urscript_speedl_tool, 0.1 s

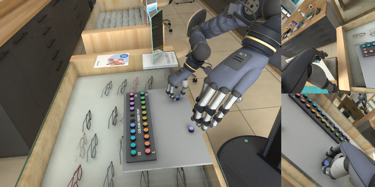R 113 609 757, -2 100 0, -97 -2 -22, 16, tips 15 30 124, 23 62 125, 7 61 125, -10 40 66, -22 39 60. L 142 319 348, 0 100 0, 89 0 46, 96, tips 15 12 123, 21 -106 124, 4 -106 125, -13 -107 122, -28 -104 102. Base. Camera 1435, -5 61 79, 100 9 0

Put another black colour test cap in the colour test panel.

speedl(in_tool([0.004, 0.011, -0.082, 0.00, 0.00, 0.00]), a=5) # right
rq_move(252) # right
set_thumb([0.001, -0.034, 0.002]) # right
set_index([0.001, -0.021, 0.001]) # right
set_middle([-0.010, 0.040, 0.004]) # right
set_ring([0.000, 0.000, 0.000]) # right
set_little([0.000, 0.000, 0.000]) # right
speedl(in_tool([0.000, 0.000, 0.000, 0.00, 0.00, 0.00]), a=5) # left
rq_move(0) # left
set_thumb([0.000, 0.000, 0.000]) # left
set_index([0.000, 0.000, 0.000]) # left
set_middle([0.000, 0.000, 0.000]) # left
set_ring([0.000, 0.000, 0.000]) # left
set_little([0.000, 0.000, 0.000]) # left
set_base([0.000, 0.000, 0.00])
